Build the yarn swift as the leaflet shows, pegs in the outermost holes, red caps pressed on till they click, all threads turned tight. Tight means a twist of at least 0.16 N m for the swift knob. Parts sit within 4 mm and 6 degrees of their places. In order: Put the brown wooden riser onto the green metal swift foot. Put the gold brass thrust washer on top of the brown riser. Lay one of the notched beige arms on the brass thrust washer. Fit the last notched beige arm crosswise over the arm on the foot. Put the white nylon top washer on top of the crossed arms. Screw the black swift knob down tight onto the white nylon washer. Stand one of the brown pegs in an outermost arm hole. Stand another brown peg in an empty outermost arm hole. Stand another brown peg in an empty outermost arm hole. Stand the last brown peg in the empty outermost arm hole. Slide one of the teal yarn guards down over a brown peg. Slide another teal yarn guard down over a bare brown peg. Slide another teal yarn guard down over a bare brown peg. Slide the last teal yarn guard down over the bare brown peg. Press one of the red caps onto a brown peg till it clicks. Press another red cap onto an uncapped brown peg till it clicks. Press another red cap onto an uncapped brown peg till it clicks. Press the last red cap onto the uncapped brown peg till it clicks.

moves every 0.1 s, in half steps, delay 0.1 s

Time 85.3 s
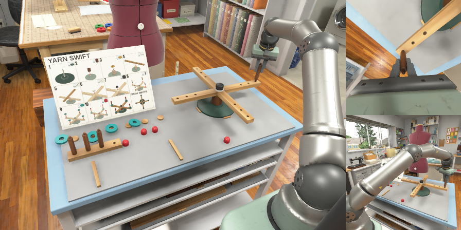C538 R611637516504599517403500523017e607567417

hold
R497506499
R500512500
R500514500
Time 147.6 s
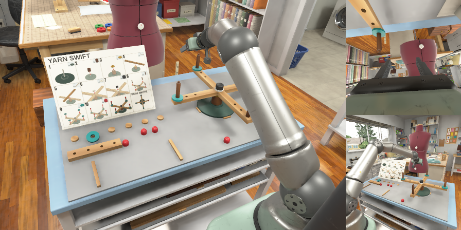C538 R521617521464559572409495458072e540556392

R429526397506500509500e484460431
R426528398505500507500e461478429
R425528401501500504500e452488427
R422528406499502503500
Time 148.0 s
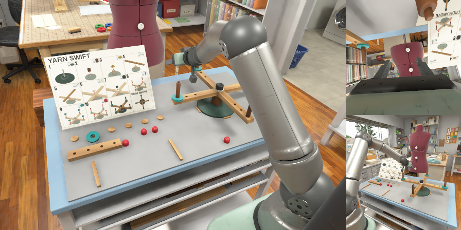C538 R502624495460552575410491458072e533546372

R416530413494506500500
R410532417490508495500
R407532421484508491500
R403534422481508490500
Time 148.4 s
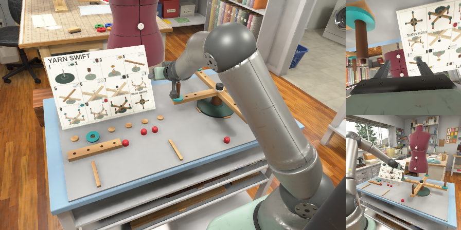C538 R486630478463556574408490462072e527547361

R406534425481510490500
R404536424481510490500
R404534426480510488500e484518515
R404534424480508488500e476526516
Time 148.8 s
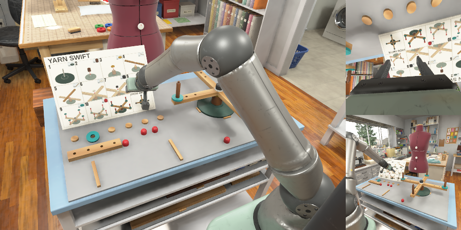C538 R465637461473568568405492470072e525547359

R405534423481508490500e464536512
R405534421481510490500
R406538425481510490500
R407544427483508489500
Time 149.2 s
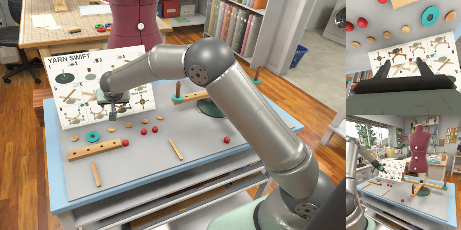C538 R443645443484580558403496478072e517555362

R425566439486506491500
R444588455489506494500
R469586476
R490568491497500499500
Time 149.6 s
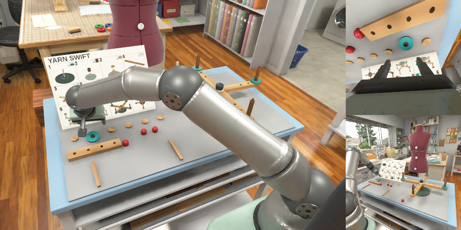C538 R426659430493587549401501484072e504572363

R500536500
hold
R500500500
hold
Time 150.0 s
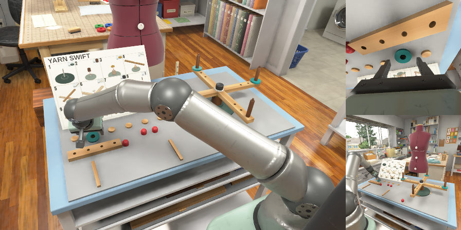C538 R425669429493587548401501484072e501578363

R500502500
R501512504
R500526506
R499526509
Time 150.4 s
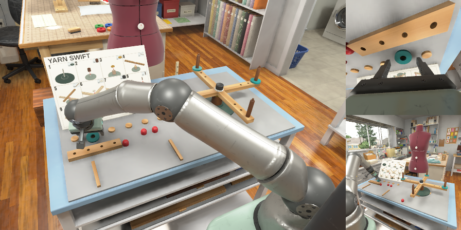C538 R425672429493587548401501484072e500580364

R500516504501498502460
R501508502499498503460
R500502500500500500460
R500502500500500500490
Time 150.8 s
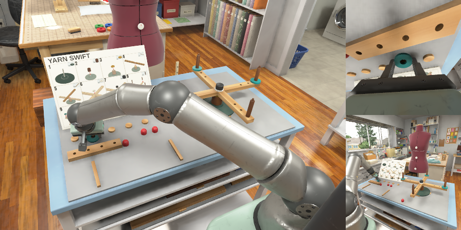C538 R425674430492587548401500483047e500581364

R502500499500500500490
R518484502498502501490
R540466504
R574458508497502499500
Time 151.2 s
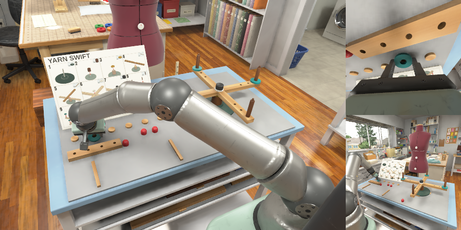C538 R427671430492587548401500484047e501579364

R603460511495502498500
R617458512493502498500
R621458513
R620460511495504498500
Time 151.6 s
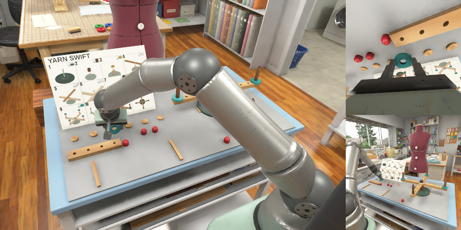C538 R450662432493589545401500485047e513560364

R622460510493504498500e582432506
R620460511493504498500e586436505
R621460513496504500500e584444499
R618460512496504500500
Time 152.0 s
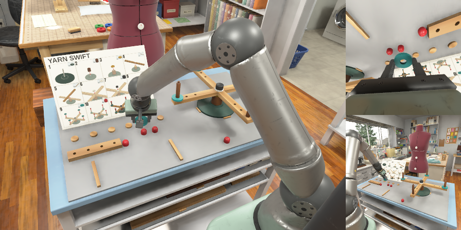C538 R477653435494591542401499487047e531545364

R618458512493502498500
R620458511493502498500
R620460511495504498500
R618460512495504498500
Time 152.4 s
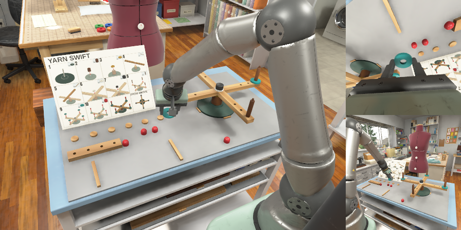C538 R504644437495592538401499489047e550534362

R619460513495502498500
R621460513496502500500
R620460511496504500500
R618460512493504498500
